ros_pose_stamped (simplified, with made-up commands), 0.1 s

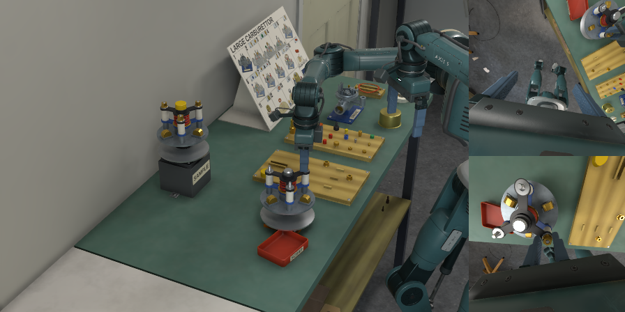R 491 -131 169, 0 1 -100, -45 -89 -1, 23. L 340 93 393, 0 0 -100, 0 -100 0, 110. Base. Camera 1136 1393 1198, -24 -82 -52, -96 29 -2
right_pose: {position: {x: 0.4913, y: -0.1308, z: 0.1692}, orientation: {x: -0.973, y: 0.229, z: 0.001, w: 0.003}}
right_gripper: {position: 0.0230}
left_pose: {position: {x: 0.3398, y: 0.0931, z: 0.3927}, orientation: {x: 1.000, y: 0.000, z: 0.000, w: 0.001}}
left_gripper: {position: 0.1100}
base: {forward: 0.0000, left: 0.0000, turn_left: 0.000}

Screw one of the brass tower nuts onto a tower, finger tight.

right_pose: {position: {x: 0.4921, y: -0.1296, z: 0.1692}, orientation: {x: -1.000, y: -0.017, z: 0.002, w: 0.002}}
left_pose: {position: {x: 0.3399, y: 0.0931, z: 0.3926}, orientation: {x: 1.000, y: 0.000, z: 0.000, w: 0.001}}
base: {forward: -0.0001, left: 0.0000, turn_left: 0.000}
